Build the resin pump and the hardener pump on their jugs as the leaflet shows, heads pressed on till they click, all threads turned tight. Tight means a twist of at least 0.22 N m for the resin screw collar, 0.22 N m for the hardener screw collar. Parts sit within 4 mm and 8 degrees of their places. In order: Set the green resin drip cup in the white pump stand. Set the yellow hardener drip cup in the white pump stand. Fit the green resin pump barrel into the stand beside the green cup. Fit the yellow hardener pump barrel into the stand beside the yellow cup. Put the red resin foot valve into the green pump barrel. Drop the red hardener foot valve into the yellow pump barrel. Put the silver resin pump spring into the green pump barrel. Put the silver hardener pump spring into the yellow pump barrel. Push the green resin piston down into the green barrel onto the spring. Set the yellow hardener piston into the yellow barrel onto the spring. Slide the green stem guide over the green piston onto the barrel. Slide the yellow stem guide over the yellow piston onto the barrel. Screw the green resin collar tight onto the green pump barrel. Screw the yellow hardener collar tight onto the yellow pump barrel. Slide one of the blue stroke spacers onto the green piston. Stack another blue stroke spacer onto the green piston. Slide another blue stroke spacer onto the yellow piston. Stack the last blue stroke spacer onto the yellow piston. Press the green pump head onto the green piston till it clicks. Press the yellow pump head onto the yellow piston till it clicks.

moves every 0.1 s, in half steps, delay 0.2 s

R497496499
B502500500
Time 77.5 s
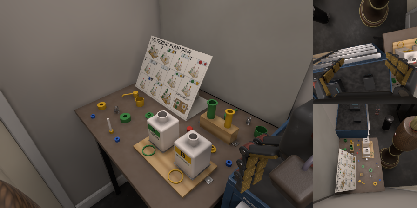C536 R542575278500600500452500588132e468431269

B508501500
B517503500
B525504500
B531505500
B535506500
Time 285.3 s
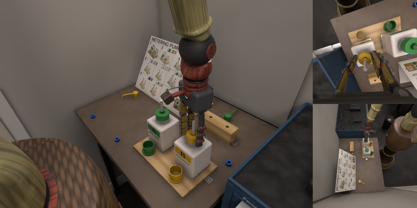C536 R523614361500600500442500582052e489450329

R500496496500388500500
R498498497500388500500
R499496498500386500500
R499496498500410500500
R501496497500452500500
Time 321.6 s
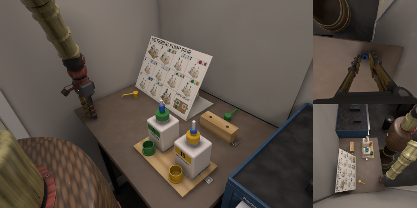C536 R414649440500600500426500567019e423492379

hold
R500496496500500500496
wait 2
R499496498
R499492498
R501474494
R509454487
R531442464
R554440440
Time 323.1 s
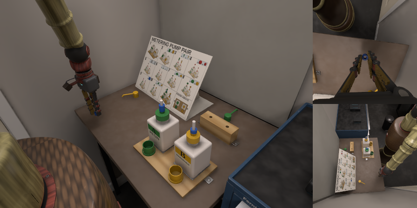C536 R430633424499600501426499567019e434471368

R582452427
R585452428
R586452430
R588452430
R589452432
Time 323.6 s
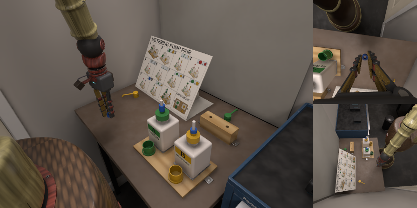C536 R450621406499600501426499567019e447457356

R589450435
R590450436
R591452438
R592452440
R596452442
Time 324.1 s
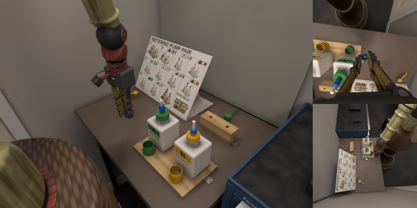C536 R473610389499600501426499567019e460446342

R597450444
R598452445
R597450448
R597452448
R600452452
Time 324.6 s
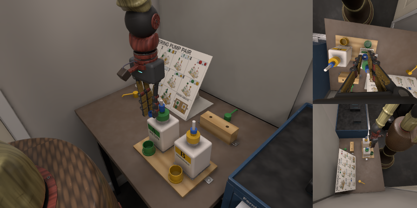C536 R497599375499600501426499567019e469438328

R599456454
R594462458
R572480469
R547500480
R520508490
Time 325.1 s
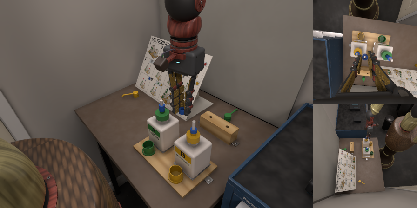C536 R520589364499600500426499567019e477435319

R507502496
hold
R500496496502500499500
R501496497
hold
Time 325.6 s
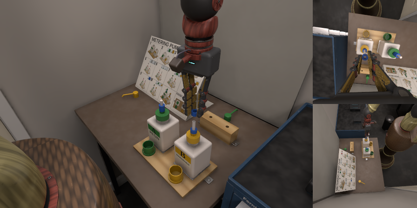C536 R524590362500600500426500567019e478436319

hold
R497512495
R495526492
R495530492
R500520496
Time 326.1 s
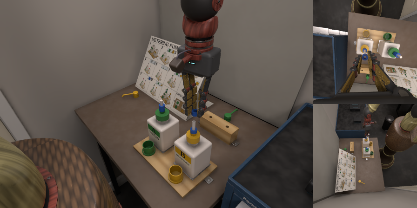C536 R524591362500600500426500567019e480437320

R501512497
R500508496
R498504497
hold
hold
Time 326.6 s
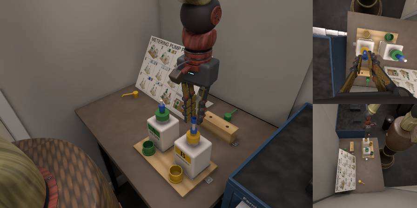C536 R524597362500600500426500567019e481440322

hold
R501512497
R501526497
R500534496
R499528498
R498516497
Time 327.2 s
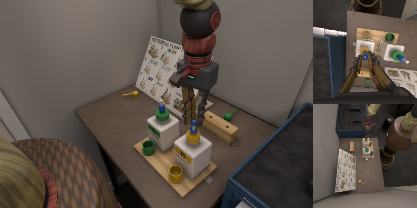C536 R524601362500600500426500567019e484442324

hold
hold
R499498498500500500514
hold
hold
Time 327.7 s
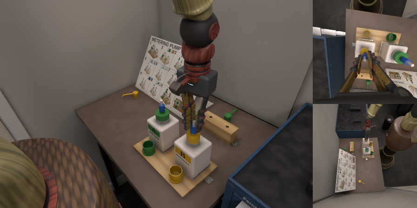C536 R524604362500600500426500567019e485444325

hold
hold
R500498496
hold
hold
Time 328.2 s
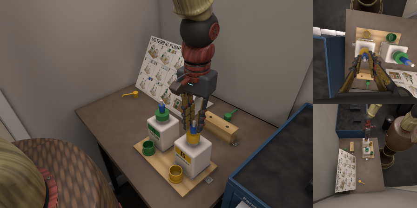C536 R524604362500600500426500567031e485444325

hold
hold
R500476500500500500515
R502456506500496500500
R512450535500482500500
R522466562500466500500
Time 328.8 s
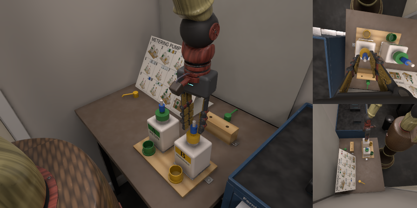C536 R524602362500600500426500567033e483442323

R536494584500444500500
R541522588500430500500
R543540579500422500500
R542540570503422501500
R541538562503420501500
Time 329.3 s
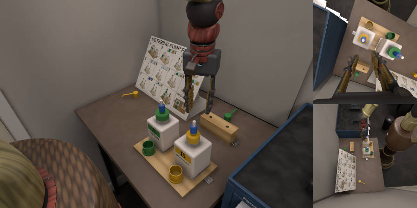C536 R533601381500600499403500524048e488449334

R542538559502420499500
R542540556502420499500
R544540555503422498500
R549540552503422498500
R551540551502422499500
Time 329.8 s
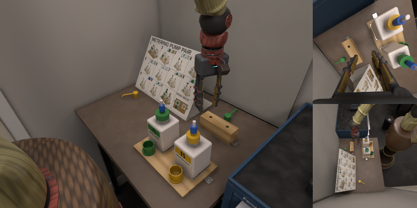C536 R543610395499600499407499463048e496463345

R554540549502422499500
R557540549502422499500
R563542548503420498500
R568544547503420498500
R571548545502424499500
